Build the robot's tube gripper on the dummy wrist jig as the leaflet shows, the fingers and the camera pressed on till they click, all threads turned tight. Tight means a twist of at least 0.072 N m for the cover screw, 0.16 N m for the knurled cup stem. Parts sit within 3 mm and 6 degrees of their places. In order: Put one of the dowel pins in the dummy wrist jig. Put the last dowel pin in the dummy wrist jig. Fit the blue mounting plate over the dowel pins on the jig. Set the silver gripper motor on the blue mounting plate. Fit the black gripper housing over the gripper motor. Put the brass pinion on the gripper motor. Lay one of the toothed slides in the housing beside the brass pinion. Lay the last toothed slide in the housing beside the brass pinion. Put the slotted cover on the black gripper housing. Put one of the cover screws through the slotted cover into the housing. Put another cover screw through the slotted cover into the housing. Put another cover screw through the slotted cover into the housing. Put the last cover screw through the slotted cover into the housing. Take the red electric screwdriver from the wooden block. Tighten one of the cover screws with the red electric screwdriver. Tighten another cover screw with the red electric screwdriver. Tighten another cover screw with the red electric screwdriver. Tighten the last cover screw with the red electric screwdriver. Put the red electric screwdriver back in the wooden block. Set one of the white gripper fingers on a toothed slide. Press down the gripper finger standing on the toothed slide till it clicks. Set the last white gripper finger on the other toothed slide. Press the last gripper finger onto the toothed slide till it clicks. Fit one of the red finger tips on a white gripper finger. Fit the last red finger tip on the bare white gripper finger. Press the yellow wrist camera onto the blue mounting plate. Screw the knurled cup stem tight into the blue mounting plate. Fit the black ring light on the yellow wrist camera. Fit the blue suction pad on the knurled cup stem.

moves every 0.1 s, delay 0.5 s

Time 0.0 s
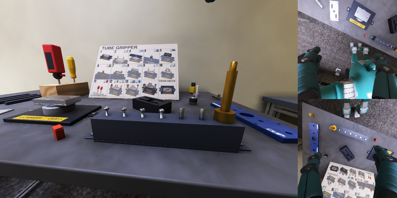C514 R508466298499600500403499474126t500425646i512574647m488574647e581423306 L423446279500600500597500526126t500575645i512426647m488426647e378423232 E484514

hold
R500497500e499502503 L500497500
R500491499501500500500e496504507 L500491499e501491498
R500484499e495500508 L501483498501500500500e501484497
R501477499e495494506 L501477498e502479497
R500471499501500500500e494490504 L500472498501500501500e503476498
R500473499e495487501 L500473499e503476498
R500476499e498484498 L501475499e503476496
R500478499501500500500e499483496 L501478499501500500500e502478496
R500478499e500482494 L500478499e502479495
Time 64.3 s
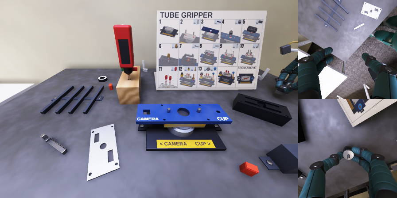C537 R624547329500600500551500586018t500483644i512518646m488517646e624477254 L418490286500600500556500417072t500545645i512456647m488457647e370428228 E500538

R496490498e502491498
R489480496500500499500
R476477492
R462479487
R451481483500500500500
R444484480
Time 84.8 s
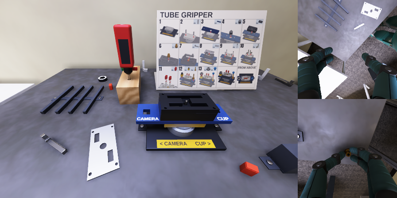C537 R655552266511599504596489524010t500487645i512513647m488514646e636443210 L418490286500600500556500417072t500545645i512456647m488457647e370428228 E500538

Rt500507497i500496497m500495498
hold
R499498500
R499496500
R500493500
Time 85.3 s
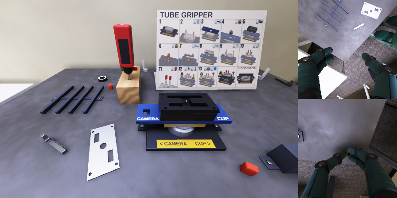C537 R655552266511599504596489524004t500489646i512508647m488511647e636443210 L418490286500600500556500417072t500545645i512456647m488457647e370428228 E500538

R500490500
R500487500
R500485500
R500488500
hold
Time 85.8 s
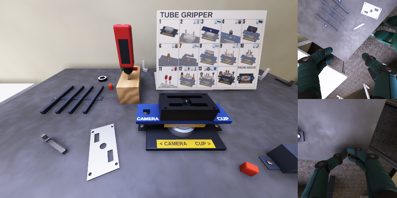C537 R655551266511599504596489524001t500491645i512507646m488510646e636442209 L418490286500600500556500417072t500545645i512456647m488457647e370428228 E500538

hold
hold
B500498501
B499494506
B498488512
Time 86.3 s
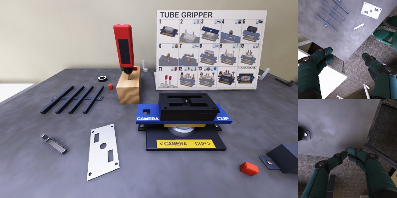C537 R655545266511599504596489524001t500491645i512507646m488510646e635439207 L418490286500600500556500417072t500545645i512456647m488457647e370428228 E500538

B498482517
B498476522
B497472527
B497469530
B497467531
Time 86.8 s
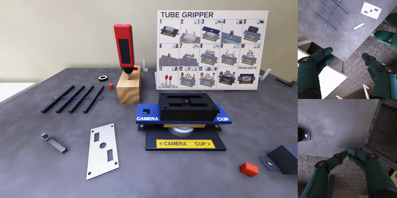C537 R655544266511599504596488524001t500491645i512507646m488510646e635439206 L418490286500600500556500417072t500545645i512456647m488457647e370428229 E500538

B497466532
B497466532
B497468531
B497471528
B497475524
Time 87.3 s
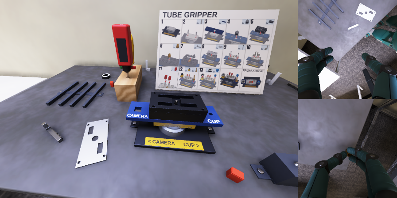C537 R655544266511599504596489524001t500491645i512507646m488510646e633439206 L418490286500600500556500417072t500545645i512456647m488457647e369428230 E500538

B498480520
B498485515
R499499501 B499491509
hold
hold
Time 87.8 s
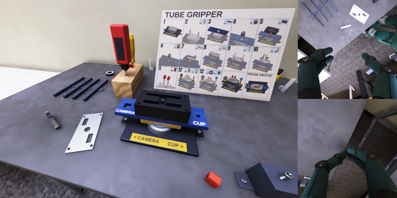C537 R654545266511599504596489524001t500491645i512507646m488510646e633439206 L418490286500600500556500417072t500545645i512456647m488457647e369428229 E500538

hold
hold
hold
hold
hold
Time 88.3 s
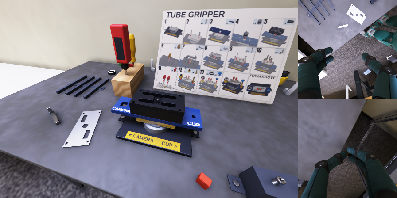C537 R655544266511599504596489524000t500491645i512507646m488510646e635439207 L418490286500600500556500417072t500545645i512456647m488457647e370428228 E500538

R493492501500498500500
R484485503500495500500
R472482505500489500500
R461482507499483500500
R450484509499479500500
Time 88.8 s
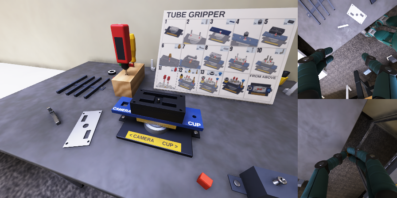C537 R655544266511599504596489524000t500491645i512507646m488510646e635439207 L418490286500600500556500417072t500545645i512456647m488457647e370428228 E500538

R443485511499478500500
R439487511499478500500
R438489511500478500500
R438490511500479501500
R439491512499480501500
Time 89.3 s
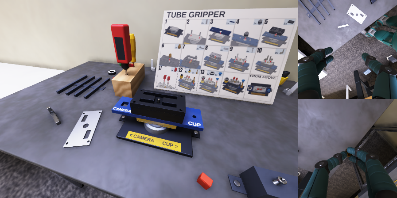C537 R640536269510599505589489544000t500491645i512507646m488510646e633435205 L418490286500600500556500417072t500545645i512456647m488457647e370428228 E500538

R439492512499480500500
R438493512500480500500
R438493512500480500500e497540552
R438494512499480500500e487537560
R437494512499479500500
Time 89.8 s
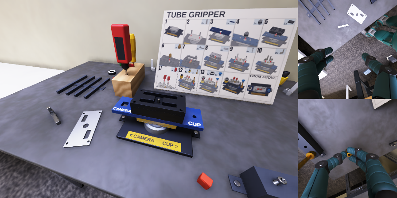C537 R606529275508599508564489576000t500491645i512507646m488510646e635439210 L418490286500600500556500417072t500545645i512456647m488457647e370428228 E500538

R437494512500479500500
R438497511500480500500
R437496512500480500500
R437497512500479500500
R437498512500478500500
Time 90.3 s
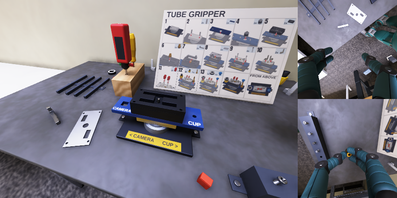C537 R571525282505599510530489595000t500491645i512507646m488510646e635460236 L418490286500600500556500417072t500545645i512456647m488457647e370428228 E500538

R438499511500477500500
R440500511500477500500
R448502510500479500500t500506498m500495499
R457504508500482501500t500507497i500496498m500494498
R473508505500488501500i500495498
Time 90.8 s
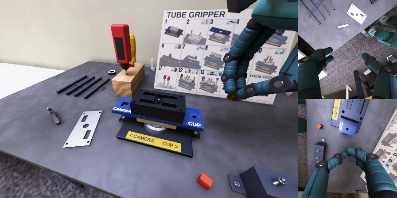C537 R536523289502599511490490599000t500491645i512507646m488510646e612473269 L418490286500600500556500417072t500545645i512456647m488457647e370428228 E500538

R487511502t500507497
R495508501t500506498i500496499
R499503500t500505498i500497499m500496498
hold
hold
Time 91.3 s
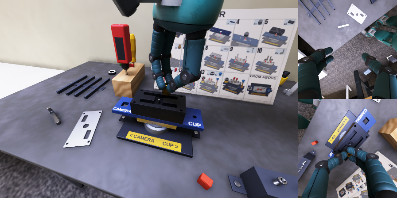C537 R508524294498599510453490588000t500492645i512507646m488510647e585476284 L418490286500600500556500417072t500545645i512456647m488457647e370428228 E500538

R500502500501499500500
R501503500501499499500
R501503500
R500502500e500497501
R500503500
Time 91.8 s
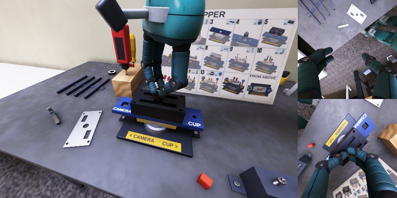C537 R505527295498599510452490587000t500492645i512507646m488510646e581478285 L418490286500600500556500417072t500545645i512456647m488457647e370428228 E500538

R500504500
R500504500
R500503500
R500502500
R500502500
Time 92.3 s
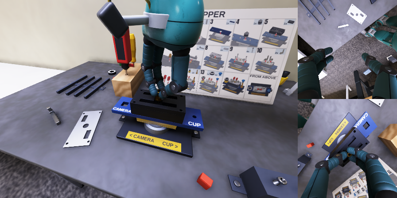C537 R506529295498599511451490587000t500492645i512507646m488510646e581478285 L418490286500600500556500417072t500545645i512456647m488457647e370428228 E500538

hold
hold
hold
Rt500503498i500498499m500496499 L503501508501503501500t500491500i500508500m500508500
R500499500t500498499i500503500m500500499 L506505517503506502500t500488500i500512500m500512500
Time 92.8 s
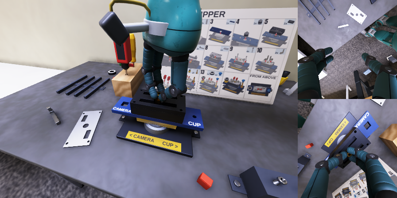C537 R506530295498599511451490587000t500492645i512507646m488510646e581479285 L418490286500600500556500417072t500545645i512456647m488457647e370428228 E500538

Rt500493500i500508500m500505500 L508517525504508502500t500488500i500512500m500512500
Rt500492501i500509501m500506500 L509530529504508502500t500488500i500512500m500512500
Rt500493501i500509501m500506501 L509543530504508502500t500488500i500512500m500512500
L509552529505508502500t500488500i500512500m500512500e516501534
Ri500502500m500501500 L508557524505508501500t500497500i500502500m500501500e513513534
R500498500 L506557518504506501500t500491497i500507498m500507498e508521531
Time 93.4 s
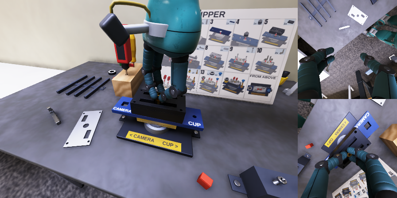C537 R506530295498599511451490587001t500491645i512507646m488510646e582479285 L419491289499600502552502415060t500539645i512462647m488462647e372426231 E500538

R500490500i500499500 L504552511503504500500t500497500i500504500m500504500
R502482499 L502545506502502500500t500496500i500505500
R508470499 L501532503t500501501i500501500m500500501
R518464498499501500500 L500522500t500489496i500509497m500509497
R531462497498500499500e528471491 L500511500t500499500i500502500m500502500
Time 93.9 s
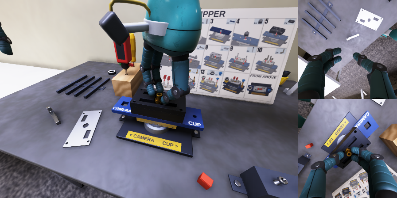C537 R506530295498599511451490587017t500483645i512517647m488517647e581479285 L424515305496599509538510408028t500523645i512477647m488478647e380427249 E500538

R542463496498500499500e539463484 L500504500500501500500t500492498i500506499m500507498
R549466495498500500500e546468478 Lt500504502i500497501m500497501
R553472494497500499500 Lt500504502i500498501m500498501
R555474494497500499500
R556475494497500499500
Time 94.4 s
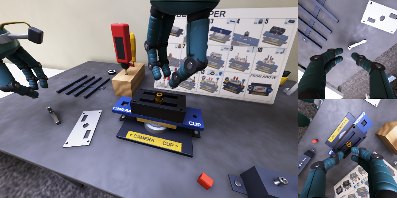C537 R510518294498599511452490587017t500482645i512516647m488516646e585472285 L425537308496599512534513407018t500517644i512483646m488482646e383436259 E500538

R557479494497500499500
R558481494497500499500
R557483494497500499500
R555486494
R548491495498500499500
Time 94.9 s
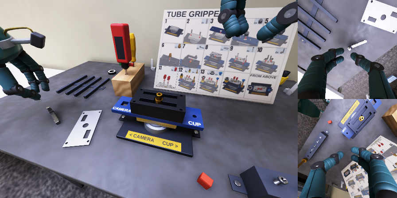C537 R537500291499600507451493587017t500482645i512516647m488516646e609457271 L425538308496599512533513407016t500517645i512484646m488484646e383436259 E500538

R540495496498500499500
R529500497498500499500
R518504498
R508504499
hold
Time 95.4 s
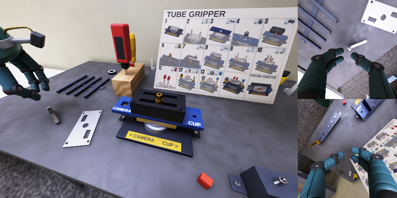C537 R568490287499600503451497587017t500482645i512516647m488516646e629450245 L425538308496599512533513407017t500518646i512483647m488483646e383436259 E500538

hold
L500508500
L501518500
L501525500
L500527500e507511512
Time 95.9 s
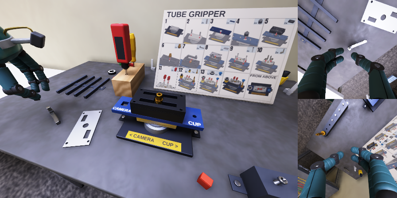C537 R582489285500600500451499587017t500482645i512516647m488516646e634447233 L425538308496599512533513407017t500518646i512483647m488483646e383436259 E500538

L500524500
L500517500
L500509499
hold
hold
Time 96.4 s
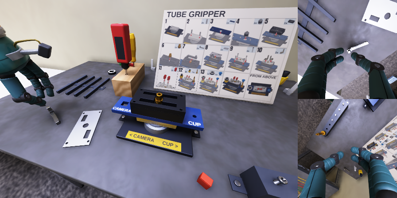C537 R582490285500600500451500587017t500482645i512516647m488516646e634447233 L426544308496599512533513407017t500518646i512483647m488483646e384439262 E500538

Lt500496500i500505500m500505500
hold
L500501500i500505500m500505500
Lt500496501i500505500m500505500
Lt500502501i500505500m500505500
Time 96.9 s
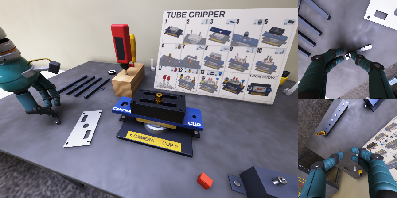C537 R582490285500600500451500587017t500482645i512516647m488516646e634447233 L426552308496599512533513407016t500517645i512483647m488483646e386443266 E500538

Li500505500m500501500
Li500505500
Lt500497499i500501499m500503499
Lt500494498i500502498m500505498
hold
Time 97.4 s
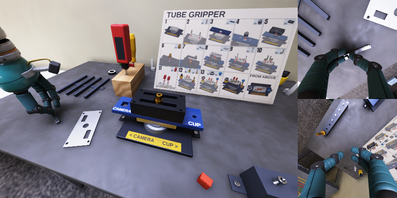C537 R582490285500600500451500587017t500482645i512516647m488516646e634447233 L426552308496599512533513407006t500512645i512489647m488489647e386443266 E500538

L500499500
L500497500t500496499i500501500m500505498
L500493500t500496499i500501500m500506498
L501489500t500496499i500502500
L501487500t500494498i500503499m500507498
L500485500t500493497i500503499m500508497
L499488500t500493497i500503499m500510497
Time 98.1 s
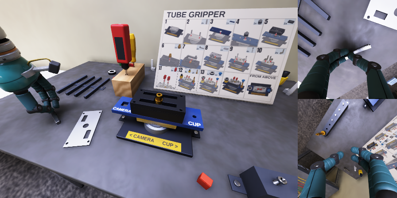C537 R582490286500600500451500587017t500482645i512516647m488516646e634447233 L426552308496599512533513407000t500510644i512495645m488490646e386443266 E500538

Lt500492497i500504499m500511496
Lt500491496i500504498m500512495
L500500500t500490495i500504498m500513494
Li500504498
L503494499
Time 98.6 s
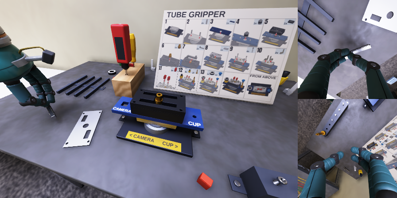C537 R582490285500600501451500587017t500482645i512516647m488516646e634447233 L426545308496599512533513407000t500508644i512497644m488490647e385440263 E500538

L507485499500499500500
R501500500 L516478497500496500500
L528474495500494499500e512484504
L541472493499492499500
L551472492499490499500
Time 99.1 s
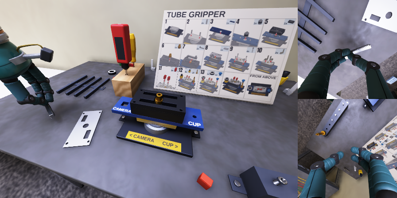C537 R582490285500600500451500587017t500482645i512516647m488516646e634447233 L426545308496599512533513407000t500508644i512499644m488491647e384440262 E500538

L556475491500490499500
L559477490500490499500e541482520
L561481489500489499500
R500500500 L561484490500489499500
L561488490500489499500e552491517
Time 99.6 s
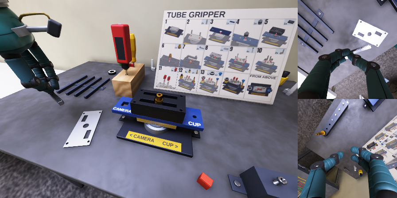C537 R583490286500600501451500587017t500482645i512516647m488516646e634447233 L441531305496599511543512411000t500508644i512499644m488491647e389433264 E500538

L561493490500489499500e555493514
L556500491500490499500e551499512
L546509492500491498500e544505510
L531516495500493498500e532508508
L514517498e517510506
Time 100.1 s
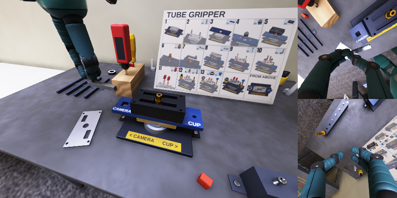C537 R583490286500600500451500587017t500482645i512516647m488516646e634447233 L474520299495599511561511421000t500508644i512499644m488491647e412424275 E500538

L504514500
L500507500
hold
hold
hold
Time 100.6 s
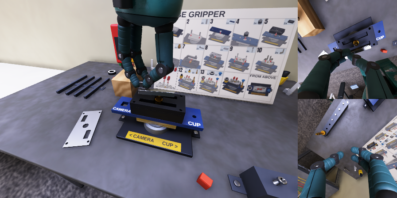C537 R583490286500600500451500587017t500482645i512516647m488516646e633447233 L499524295495599510573510432000t500508644i512499644m488491647e438425281 E500538

L501500500501501502500
L501501500502501503500
L501501500502501504500
L501500500502502504500
hold
L500500500
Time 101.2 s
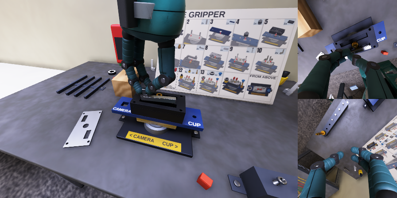C537 R583490286500600500451500587017t500482645i512516647m488516646e634447233 L499527295496599510573510432000t500508644i512499644m488491647e440427282 E500538

Lt500491496m500514493
hold
hold
L500501500499500501500
L500501500498500501500
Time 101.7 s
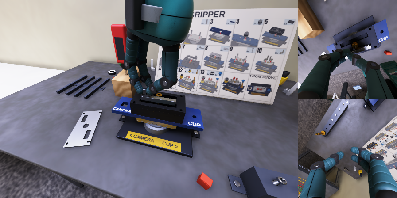C537 R583490286500600500451500587017t500482645i512516647m488516646e634447233 L500527295490599513570516431000t500508644i512499644m488491647e444426281 E500538

L500502500
L500502499
L500503499
L500504500
L500505500
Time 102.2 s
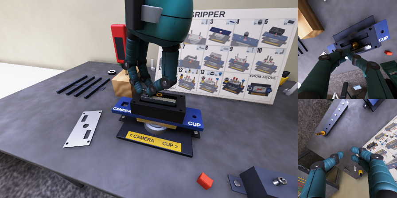C537 R582490286500600500451500587017t500482645i512516647m488516646e634447233 L500528295490599513570516431000t500508644i512499644m488491647e445427281 E500538

L500505500
L500504500
L500502500
L500501500
hold
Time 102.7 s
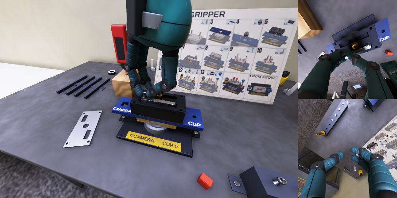C537 R583490286500600500451500587017t500482645i512516647m488516646e634447233 L500529294489599512570516431000t500508644i512499644m488491647e445428282 E500538

hold
R508498503500506500500i500501500m500501500 Lt500495498i500502499m500507497
R518497507501512500500 L500500500t500501500i500501500m500501500
R528501511501518501500 Lt500502500i500498500m500498500
R537508514502523501500 Lt500503500i500497500m500497500
